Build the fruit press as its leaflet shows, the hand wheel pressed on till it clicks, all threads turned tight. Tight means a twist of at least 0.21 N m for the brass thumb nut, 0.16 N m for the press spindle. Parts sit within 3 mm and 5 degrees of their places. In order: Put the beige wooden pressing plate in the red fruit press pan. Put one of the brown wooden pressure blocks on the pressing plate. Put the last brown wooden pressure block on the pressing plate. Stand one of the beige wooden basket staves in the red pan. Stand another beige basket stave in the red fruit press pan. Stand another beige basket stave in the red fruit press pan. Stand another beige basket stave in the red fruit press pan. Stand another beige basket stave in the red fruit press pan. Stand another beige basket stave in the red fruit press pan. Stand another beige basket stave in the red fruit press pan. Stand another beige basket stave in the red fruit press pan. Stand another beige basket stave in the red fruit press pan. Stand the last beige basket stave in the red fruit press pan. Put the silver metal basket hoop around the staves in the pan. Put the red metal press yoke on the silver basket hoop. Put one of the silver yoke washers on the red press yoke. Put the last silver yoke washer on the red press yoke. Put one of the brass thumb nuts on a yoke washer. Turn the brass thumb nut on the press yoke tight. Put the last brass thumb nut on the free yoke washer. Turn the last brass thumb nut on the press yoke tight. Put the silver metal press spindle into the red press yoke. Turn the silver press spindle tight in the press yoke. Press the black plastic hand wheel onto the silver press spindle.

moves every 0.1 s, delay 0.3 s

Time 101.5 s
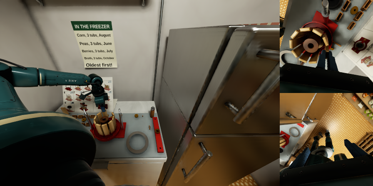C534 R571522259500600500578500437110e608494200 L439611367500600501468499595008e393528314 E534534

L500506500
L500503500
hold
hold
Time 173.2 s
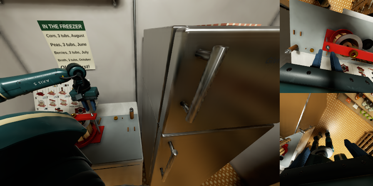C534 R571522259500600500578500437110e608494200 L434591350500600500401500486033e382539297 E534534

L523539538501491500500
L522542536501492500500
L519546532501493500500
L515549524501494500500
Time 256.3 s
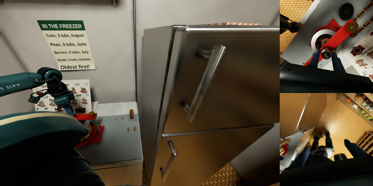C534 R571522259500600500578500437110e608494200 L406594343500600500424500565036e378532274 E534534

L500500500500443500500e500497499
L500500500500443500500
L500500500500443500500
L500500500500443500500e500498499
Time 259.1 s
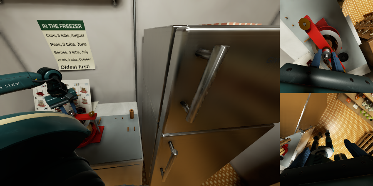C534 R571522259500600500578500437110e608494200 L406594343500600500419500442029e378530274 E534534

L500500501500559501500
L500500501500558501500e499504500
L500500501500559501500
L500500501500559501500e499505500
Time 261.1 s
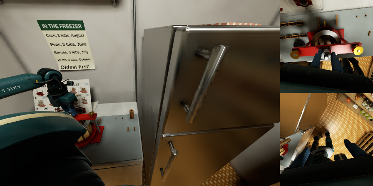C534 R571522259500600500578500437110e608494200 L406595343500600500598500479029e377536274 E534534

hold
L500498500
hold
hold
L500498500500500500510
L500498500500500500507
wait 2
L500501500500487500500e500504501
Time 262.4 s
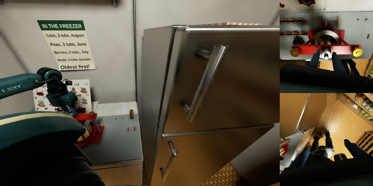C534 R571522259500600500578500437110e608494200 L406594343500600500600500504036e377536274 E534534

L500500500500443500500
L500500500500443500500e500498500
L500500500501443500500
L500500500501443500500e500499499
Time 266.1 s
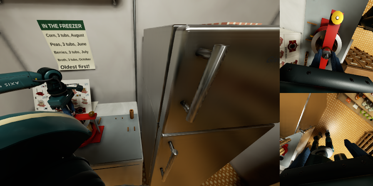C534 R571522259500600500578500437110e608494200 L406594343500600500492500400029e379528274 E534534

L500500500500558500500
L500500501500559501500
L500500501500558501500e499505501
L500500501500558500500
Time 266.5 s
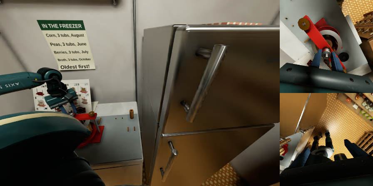C534 R571522259500600500578500437110e608494200 L406594343500600500418500443029e378530274 E534534

L500500501500558500500
L500500501500559501500e499504500
L500500501500559501500
L500500501500559500500e499504499
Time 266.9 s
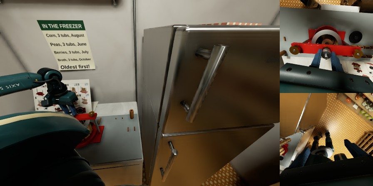C534 R571522259500600500578500437110e608494200 L406594343500600500404500528029e378531274 E534534

L500500501500558500500
L500500501500558501500e499505500
L500500501500558501500
L500500501500559500500
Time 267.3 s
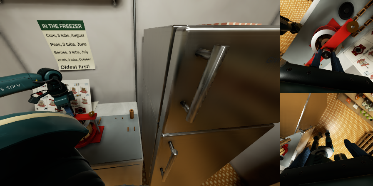C534 R571522259500600500578500437110e608494200 L406594343500600500461500592029e378533274 E534534

L500500500500559500500e500502500
L500500500500558500500
L500500500500559500500e500504501
L500500500500558500500
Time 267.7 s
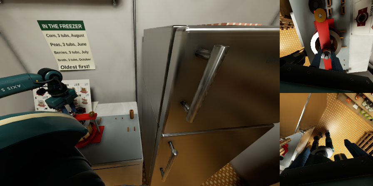C534 R571522259500600500578500437110e608494200 L406595343500600500546500589029e377535274 E534534

L500500500500558500500e500504501
L500500500500558500500
L500499500500545500500
L500499500500522501500
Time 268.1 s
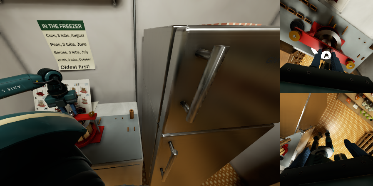C534 R571522259500600500578500437110e608494200 L406595343500600500595500531029e377535274 E534534

hold
hold
L500499500500500500510
L500499500500500500507
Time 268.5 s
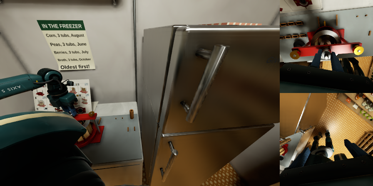C534 R571522259500600500578500437110e608494200 L406595343500600500598500479029e377536274 E534534

hold
hold
L500501500500496501500
L500501500500476500500e500503501
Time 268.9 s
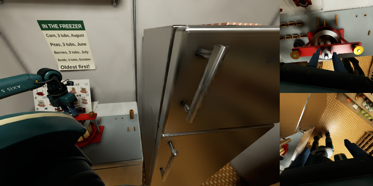C534 R571522259500600500578500437110e608494200 L406594343500600500598500479036e377536274 E534534

L500500500500454500500
L500500500500444500500
L500500500500443500500e500498500
L500500500500443500500
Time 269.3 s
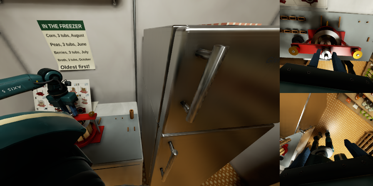C534 R571522259500600500578500437110e608494200 L406595343500600500600500504036e377536274 E534534

L500500500500444500500
L500500500501443500500e500498498
L500500500501443500500
L500500500500443499500e500498499
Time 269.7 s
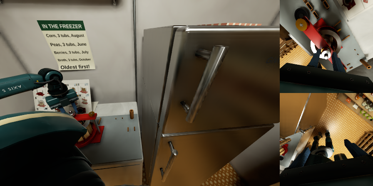C534 R571522259500600500578500437110e608494200 L406595343499600500553501585036e377534274 E534534

L500500500500443499500
L500500500500443500500e500497499
L500500500500443500500
L500500500500443500500e500499500
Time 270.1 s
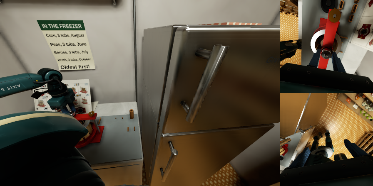C534 R571522259500600500578500437110e608494200 L406595343500600500481500598036e377534274 E534534

L500500500500443500500
L500500500500443500500e500498499
L500500500500443500500
L500500500500443500500
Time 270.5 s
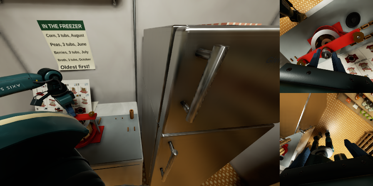C534 R571522259500600500578500437110e608494200 L406595343500600500408500539036e378532274 E534534

L500500500500444500500e501496501
L500500500500444500500
L500500500500443500500e500498499
L500500500500443501500
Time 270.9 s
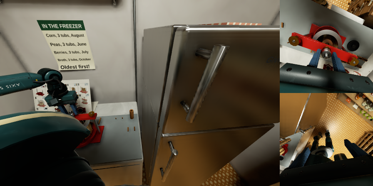C534 R571522259500600500578500437110e608494200 L406595343500600500411500455036e378530274 E534534

L500500500500443501500e501497502
L500500500500443500500
L500500500501444500500
L500500500500443500500e501496501
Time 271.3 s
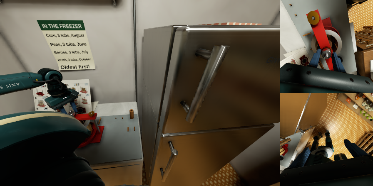C534 R571522259500600500578500437110e608494200 L406595343499600500477500403036e378529274 E534534

L500500500500446499500
L500500500500460500500
L500500500500476500464
L500500500500489500500
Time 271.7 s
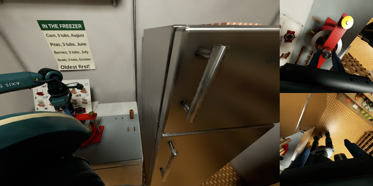C534 R571522259500600500578500437110e608494200 L406595343499600500549500413036e379527275 E534534

Le499503499
hold
L500500500500504500500
L500500500500525500500
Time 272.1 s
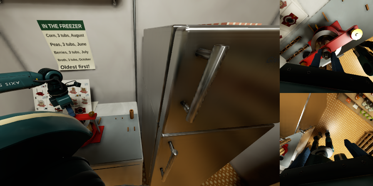C534 R571522259500600500578500437110e608494200 L406595343500600500574500433029e379525275 E534534

L500500500500547500500e499504499
L500500500500557500500
L500500500500558500500e499505500
L500500500500558500500
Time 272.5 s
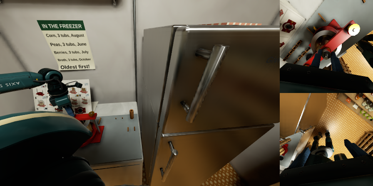C534 R571522259500600500578500437110e608494200 L406595343500600500545500411029e379527275 E534534

L500500500500558500500e499506500
L500500500500558500500
L500500501500558500500
L500500501500558500500e499505500
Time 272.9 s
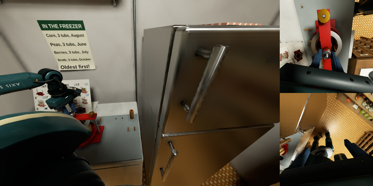C534 R571522259500600500578500437110e608494200 L406595343500600500470500404029e378528274 E534534

L500500501500559500500
L500500501500559501500e499505500
L500500501500558501500
L500500501500558501500
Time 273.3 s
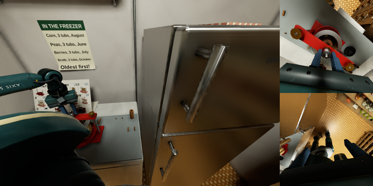C534 R571522259500600500578500437110e608494200 L406595343500600500404500473029e378531274 E534534

L500500501500559501500e499505500
L500500501500558501500
L500500501500559500500
L501500501500559500500e499503499
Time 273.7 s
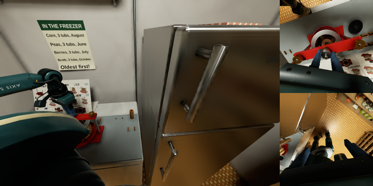C534 R571522259500600500578500437110e608494200 L406595343500600500418500557029e378533274 E534534

L501500501500558500500
L501500501500558500500e499503499
L501499500500558500500
L501499500500559500500e500504501
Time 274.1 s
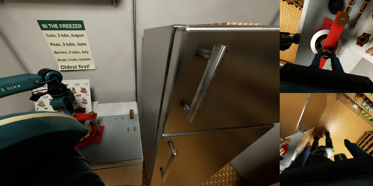C534 R571522259500600500578500437110e608494200 L406595343500600500482500598029e378533274 E534534

L501499500500559500500
L501499500500559500500e499504499
L500499500500558500500
L500499500500558500500e500503501
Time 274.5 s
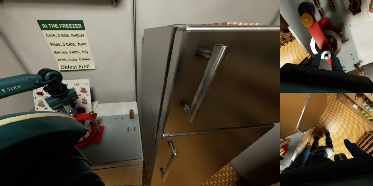C534 R571522259500600500578500437110e608494200 L406595343500600500573500569029e377535274 E534534

L500499500500554501500
L500499500500534501500
hold
hold
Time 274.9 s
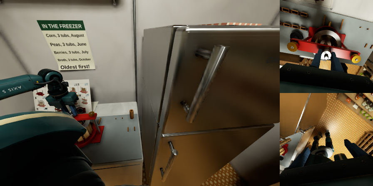C534 R571522259500600500578500437110e608494200 L406596343500600500599500490029e377536274 E534534

hold
L500499500500500500510
L500499500500500500507
hold
hold
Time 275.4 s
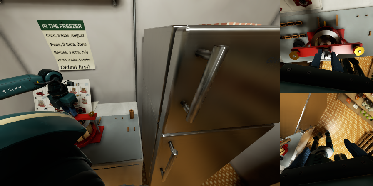C534 R571522259500600500578500437110e608494200 L406596343500600500598500479029e377536274 E534534

L500500500500487500500
L500500500500463500500e500500500
L500500500500447500500
L500500500500443500500e500499500
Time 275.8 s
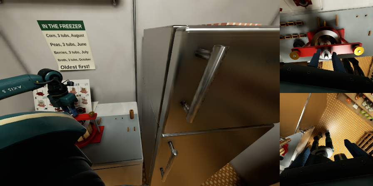C534 R571522259500600500578500437110e608494200 L406595343500600500598500482036e377536274 E534534

L500501499500442500500
L500501500500442500500e500499500
L500500500500442500500
L500500500501442500500
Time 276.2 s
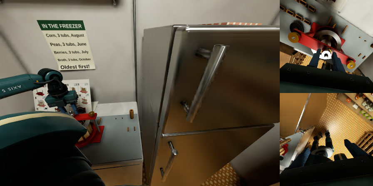C534 R571522259500600500578500437110e608494200 L406595343500600500588500547036e377535274 E534534

L500500500501442500500e500498499
L500500500500442499500
L500500500500442499500e500498499
L500500500500442500500
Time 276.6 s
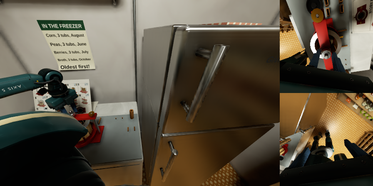C534 R571522259500600500578500437110e608494200 L406595343499600501509500600036e377534274 E534534

L500500500500442500500e500497499
L500500500500442500500
L500500500500442500500e500497499
L500500500500442500500
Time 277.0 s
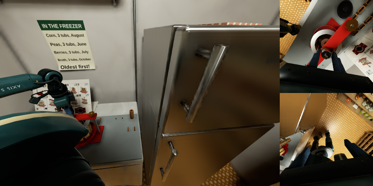C534 R571522259500600500578500437110e608494200 L406595343500600500437500578036e378533274 E534534

L500500500500451500500e500499500
L500500500500467500500
L500500500500483500464
L500500500500494500500
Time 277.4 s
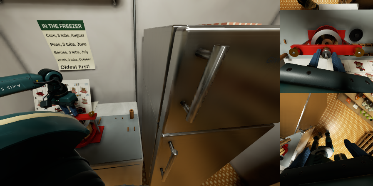C534 R571522259500600500578500437110e608494200 L406595343500600500400500501036e378531274 E534534

hold
hold
L500500500500513500500
L500500500500537500500
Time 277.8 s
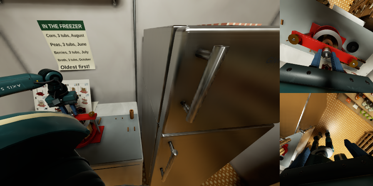C534 R571522259500600500578500437110e608494200 L406595343500600500405500469029e378531274 E534534

L500500500500553500500e499505499
L500500500500557500500
L500500500500558500500
L500500500500558500500e499505499
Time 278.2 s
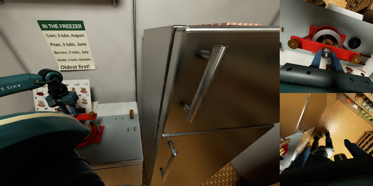C534 R571522259500600500578500437110e608494200 L406595343500600500400500505029e378532274 E534534

L500500500500559500500
L500500500500559501500
L500500500500558501500e500502501
L500500500500558500500
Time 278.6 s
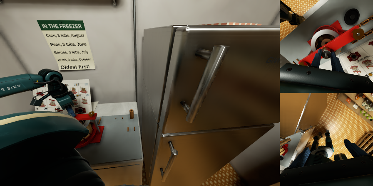C534 R571522259500600500578500437110e608494200 L406595343500600500432500573029e377533274 E534534

L500500500500558500500e499506499
L500500500500559500500
L500500501500545500500
L500500501500522500500
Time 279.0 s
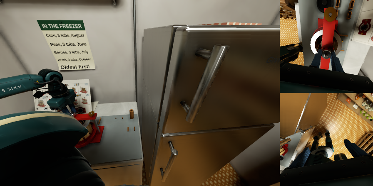C534 R571522259500600500578500437110e608494200 L406596343500600500525500597029e377535274 E534534

hold
hold
L500500500500502500510
L500500500500502500509
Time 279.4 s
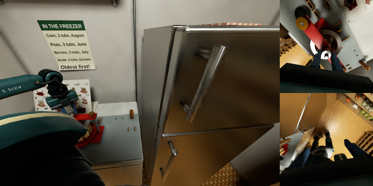C534 R571522259500600500578500437110e608494200 L406596343500600500569500573029e377535274 E534534

hold
hold
L500498500
L500490500
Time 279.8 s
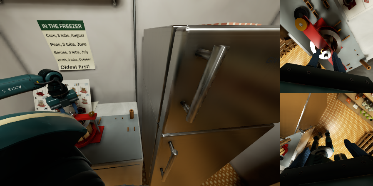C534 R571522259500600500578500437110e608494200 L406596343500600500570500572038e377535274 E534534

L499481500
L495473498500499500500e500501497
L487471497500499500497
L471483493500498500500
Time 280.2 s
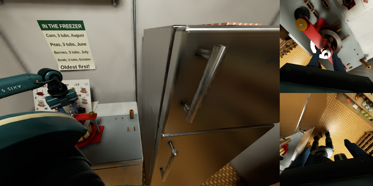C534 R571522259500600500578500437110e608494200 L406593343500600500570500571038e377534274 E534534

L455499489500497500500
L446508487500497500500
L442511486500497500500e501503479
L441515486500497501500e501505483
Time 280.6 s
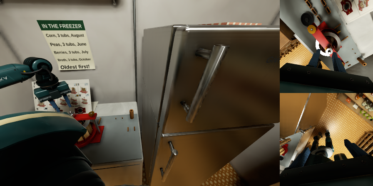C534 R571522259500600500578500437110e608494200 L397584341500600500568500573038e377534267 E534534

L444521487500496501500e500507489
L454534489e499510496
L467547492500498501500e499513499
L482556496e498517505
